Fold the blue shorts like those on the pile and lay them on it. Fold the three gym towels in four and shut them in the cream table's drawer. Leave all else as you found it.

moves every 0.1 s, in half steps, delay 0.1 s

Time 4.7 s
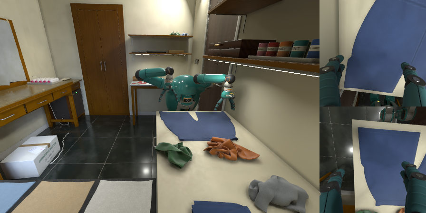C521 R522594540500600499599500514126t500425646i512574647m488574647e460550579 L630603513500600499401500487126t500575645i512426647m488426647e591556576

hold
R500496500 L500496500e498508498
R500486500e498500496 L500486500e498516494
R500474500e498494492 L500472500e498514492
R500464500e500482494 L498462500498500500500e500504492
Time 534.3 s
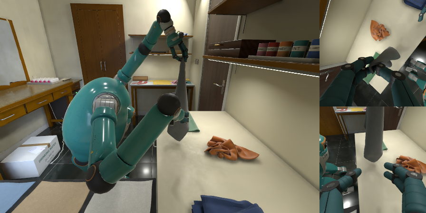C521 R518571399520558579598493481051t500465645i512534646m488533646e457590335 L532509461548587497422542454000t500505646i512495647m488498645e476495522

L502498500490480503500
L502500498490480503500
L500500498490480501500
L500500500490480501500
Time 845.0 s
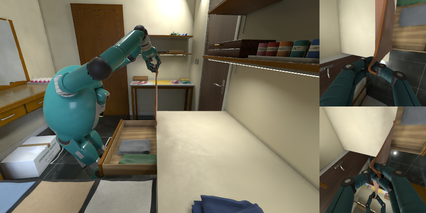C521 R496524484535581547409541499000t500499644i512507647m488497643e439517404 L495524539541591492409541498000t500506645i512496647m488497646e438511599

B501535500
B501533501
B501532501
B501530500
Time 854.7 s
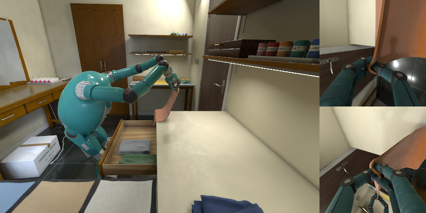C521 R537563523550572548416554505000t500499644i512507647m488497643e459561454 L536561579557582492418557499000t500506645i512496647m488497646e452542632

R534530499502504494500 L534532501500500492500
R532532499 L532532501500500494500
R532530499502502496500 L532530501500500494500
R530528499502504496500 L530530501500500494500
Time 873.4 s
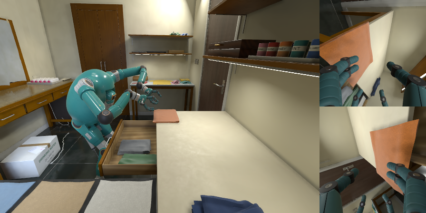C521 R493604536588545514453588509064t500459646i512540647m488540646e415598460 L501604573576544453546412491065t500541646i512460647m488460647e457549669

B493539466
B494539466
B494539466
B493538467
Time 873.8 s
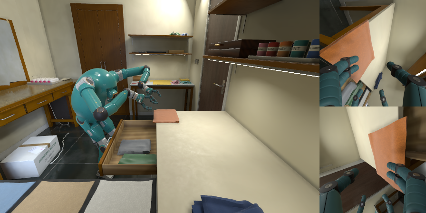C521 R489604539589545505455588514064t500459646i512540647m488540646e404598472 L500604575571544446545412487065t500541646i512460647m488460647e467549676

B493537468
B494535470
B494533471
B494532472
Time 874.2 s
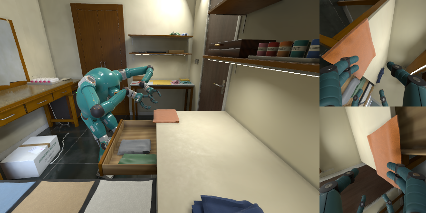C521 R485604543589545496456588518064t500459646i512540647m488540646e394598484 L500604578566544439543412482065t500541646i512460647m488460647e477549681

B494530474
B495527476
B496524479
B496522481
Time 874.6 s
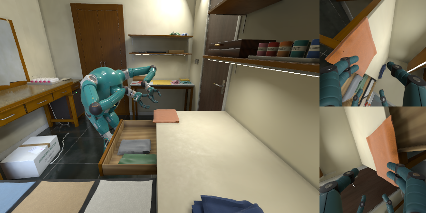C521 R483604546589545489458588522064t500459646i512540647m488540646e387598495 L500604580560544434542412479065t500541646i512460647m488460647e485549684

B496519484
B497515487
B498511490
B498508492
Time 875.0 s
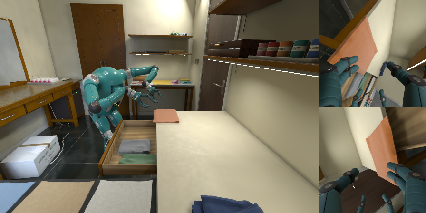C521 R481604549588545485459588524064t500459646i512540647m488540646e383598502 L501604581557544431541412477065t500541646i512460647m488460647e491549686

B499505496
hold
B500501499
B500503497
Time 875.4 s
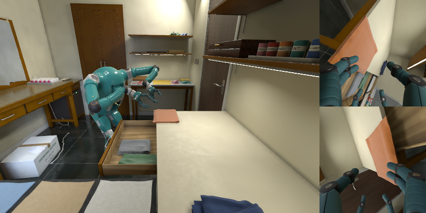C521 R481604549588545483459588525064t500459646i512540647m488540646e382598504 L501604581556544430540412476065t500541646i512460647m488460647e492549687

B499505495
B499508494
B499510493
B499511491
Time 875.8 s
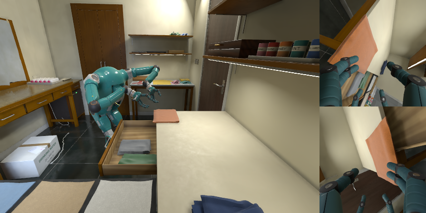C521 R481604549587545482460588525064t500459646i512540647m488540646e381598506 L501604581555544429540412476065t500541646i512460647m488460647e494549687

B499513490
B498515488
B498517487
B498519485
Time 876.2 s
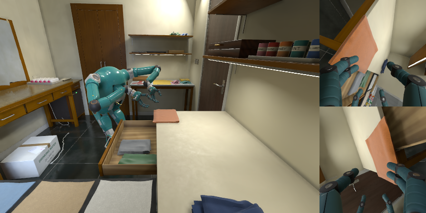C521 R481604550587545480460588526064t500459646i512540647m488540646e380598510 L502604582553544428539412475065t500541646i512460647m488460647e498549688

B498520484
B498522482
B498523481
B498525480
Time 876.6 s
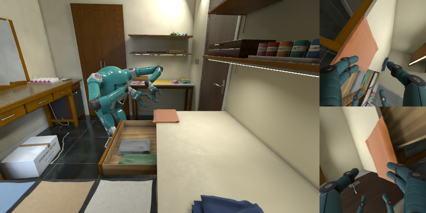C521 R480604553586545475462588528064t500459646i512540647m488540646e378598518 L503604583549544425538412473065t500541646i512460647m488460647e504549689

B497527479
B497528478
B497530476
B497531475
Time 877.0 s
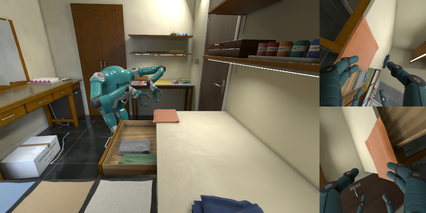C521 R480604557584545470464588531064t500459646i512540647m488540646e376598528 L505604585544544422536412470065t500541646i512460647m488460647e513549691

B497532474
B497533474
B497534473
B497535472
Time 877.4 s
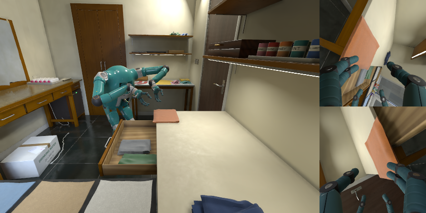C521 R480604560581545463466588533064t500459646i512540647m488540646e374598540 L507604587538544419534412467065t500541646i512460647m488460647e523549692

B497536471
B497538470
B497538470
B497539469
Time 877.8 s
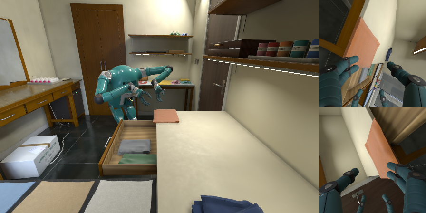C521 R480604565578545456469588536064t500459646i512540647m488540646e373598554 L509604589531544416531412465065t500541646i512460647m488460647e535549692

B497539469
B496540468
B496540468
B497540468
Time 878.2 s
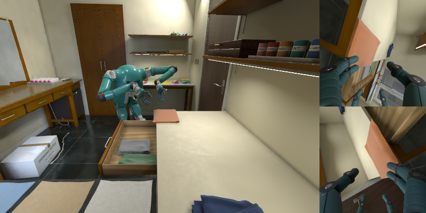C521 R481604569573545449473588539064t500459646i512540647m488540646e373598569 L513604591523544413527412462065t500541646i512460647m488460647e548549691

B497540468
B497541467
B496541467
B496541468
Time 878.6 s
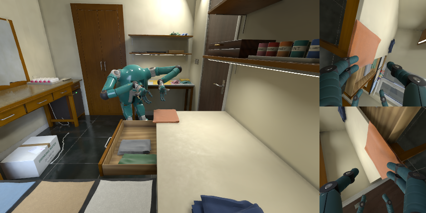C521 R483604574569545443476588541064t500459646i512540647m488540646e375598584 L515604592515544412524412460065t500541646i512460647m488460647e561549688

B497540469
B497540468
B497540468
B496539469
